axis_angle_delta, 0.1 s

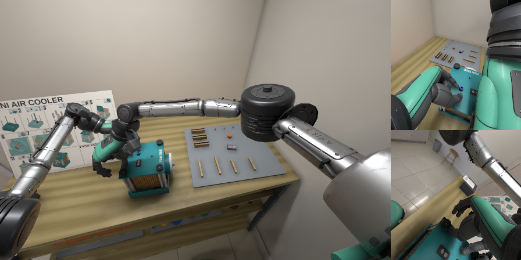R 430 165 168, 2 1 -100, -20 98 1, 33, tips 13 23 124, 24 70 125, 6 70 125, -10 40 66, -22 39 60. L 505 113 165, -60 -31 -74, -52 85 6, 6, tips 15 -32 125, 15 -62 125, 6 -44 74, -10 -40 66, -22 -39 59. Base. Head -14 41. Camera 88 -20 610, 72 -18 -67, -23 -97 0

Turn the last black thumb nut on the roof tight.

right position: -0.1 -0.3 -0.2; rotation: -0.16 0.98 -0.07 0.3; gripper: 3.2; thumb: 0.1 0.0 0.0; index: 0.0 0.0 0.0; middle: 0.0 0.0 0.0; ring: 0.0 0.1 -0.1; little: 0.0 0.0 0.0
left position: -0.1 0.2 -1.7; rotation: 0.79 0.58 0.18 2.0; gripper: 1.8; thumb: 0.0 0.0 0.0; index: -0.8 -2.1 0.1; middle: -0.1 0.0 0.0; ring: 0.1 0.0 0.1; little: 0.1 0.0 -0.1
base: 0.0 0.0 0.0
head: 0.1 0.0
